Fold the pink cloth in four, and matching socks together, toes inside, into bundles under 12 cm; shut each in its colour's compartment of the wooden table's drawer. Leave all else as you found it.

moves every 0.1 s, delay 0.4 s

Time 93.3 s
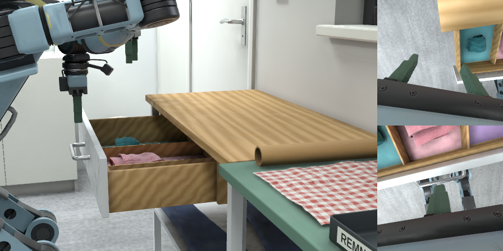C513 R427586598500600500527500404000e484505552 L452553701500600500492500400084e385520730

R524504507502500495500
R534502511503500490500
R543501513504500486500
R547500514504500484500
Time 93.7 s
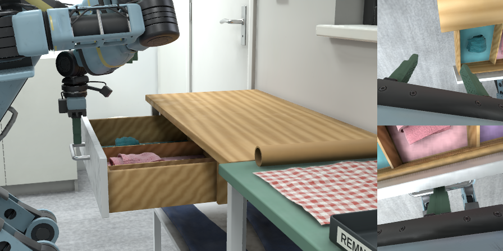C513 R427599598500600500527500404000e484516556 L453553701500600500492500400084e385520730

R546500514505500483500e498489501
R543500513505500483500e497488504
R539500511505500483500
R535500510505500483500
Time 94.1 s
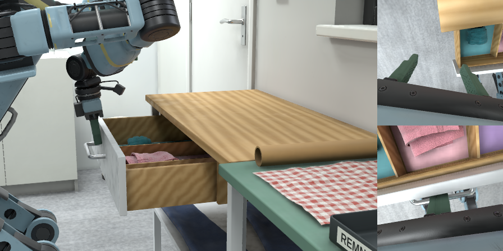C513 R443600603516599505527500404000e484512554 L452553701500600500492500400084e385520730

R531500509505500483500
R529500509505500483500e495501512
R527500508505500484500
R526499508505500484500e499512506
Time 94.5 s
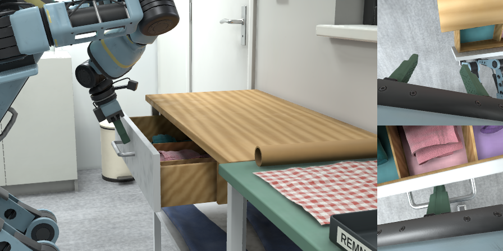C513 R461600608541590512527500404000e483508555 L452553701500600500492500400084e385520730

R526500508505500483500e501519504
R526500508505500483500e503522500
R527499508505500484500e503524497
R528498509504500486500e503521495
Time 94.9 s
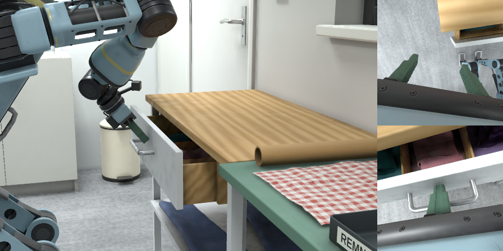C513 R474600612563576518527500404000e481509560 L452553701500600500492500400084e385520730

R524499507503500491500e503516493
R519500506501500495500e503509493
R516500505e503508492
R514500504e505509487
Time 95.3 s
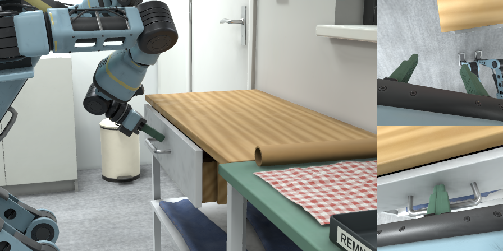C513 R486600615580556523527500404000e482519560 L453553701500600500492500400084e385520730

R500500500
hold
hold
hold
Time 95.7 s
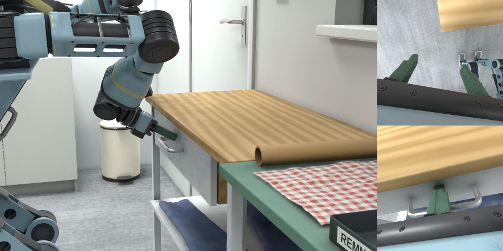C513 R493600617583550523527500404000e483524557 L452553701500600500492500400084e385520730

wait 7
R488495497
R476490492500500501519
R469483485499500505500e501490497
R469479479497500510540e504481489
R475478477496500514528
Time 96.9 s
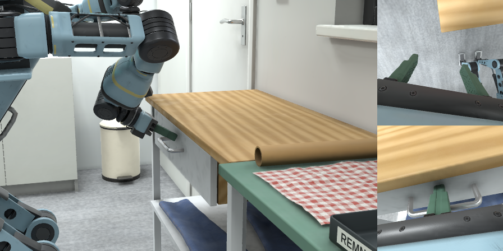C513 R493599617583550523527500404000e483524557 L453553701500600500492500400084e385520730

R483480477495500516534
R488482479495500516500
R490486482496500514500
R494491490498500508500
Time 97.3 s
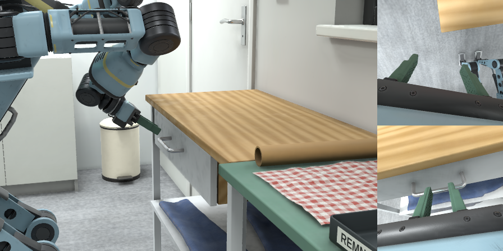C513 R479592610577559522528500404039e484520555 L452553701500600500492500400084e385520730

hold
R501500500
hold
hold
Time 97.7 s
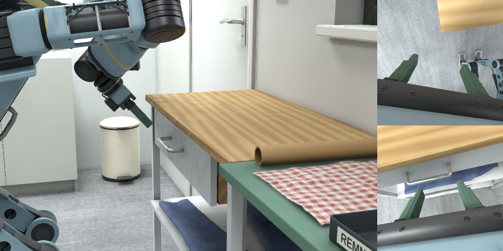C513 R474584602562576518528500404066e487512541 L453553701500600500492500400084e385520730

hold
hold
hold
hold
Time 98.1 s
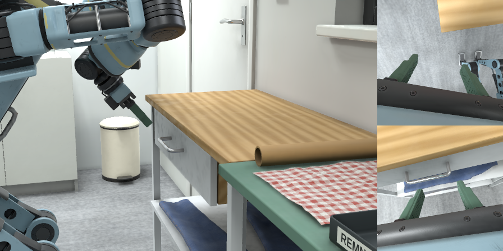C513 R474584601562576518528500404066e488511540 L453553701500600500492500400084e385520730

hold
hold
hold
hold
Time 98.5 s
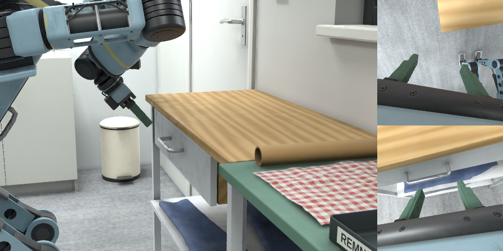C513 R474584601562576518528500404066e488511540 L453553701500600500492500400084e385520730

hold
hold
hold
hold
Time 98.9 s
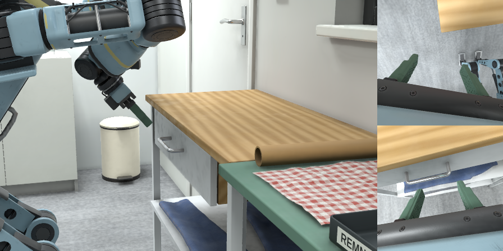C513 R474584601562576518528500404066e488511540 L453553701500600500492500400084e385520730

done
